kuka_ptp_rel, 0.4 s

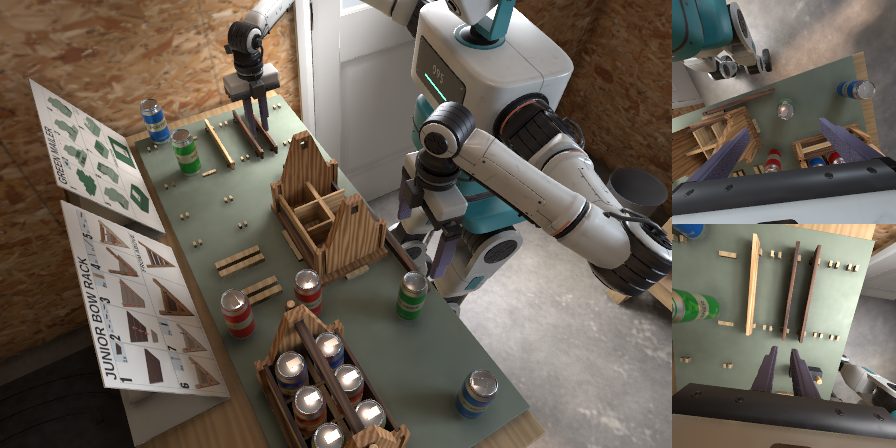R joints 110 45 -116 92 -76 78 121, 503 -266 130, 0 1 -100, -98 -19 0, 24. L joints 130 73 -100 124 -64 107 -126, 320 313 276, 0 0 -100, 0 100 0, 128. Torso joints 389. Base. Camera 631 749 967, -20 -59 -78, -95 32 0

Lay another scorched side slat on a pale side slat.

R: PTP_REL {A1 -0.81, A2 11.37, A3 -2.50, A4 0.38, A5 -3.71, A6 -0.83, A7 -10.07}
L: PTP_REL {A1 0.06, A2 -0.08, A3 0.04, A4 -0.11, A5 0.08, A6 0.08, A7 -0.01}
